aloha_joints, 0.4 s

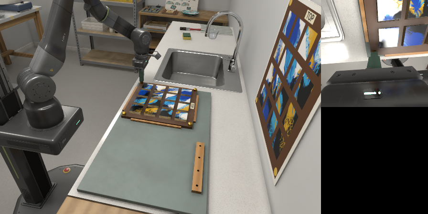R joints -51 38 88 0 54 53, 416 337 54, 0 0 -100, -3 -100 0, 0. Torso joints 487. Base. Camera 676 -714 642, -11 81 -58, 98 17 5
[-0.891, 0.658, 1.537, -0.003, 0.949, 0.920, 0.00, 0.487, 0.000, 0.000, 0.000]

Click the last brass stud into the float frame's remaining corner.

[-0.890, 0.649, 1.538, 0.002, 0.957, 0.916, 0.21, 0.486, 0.000, 0.000, 0.000]
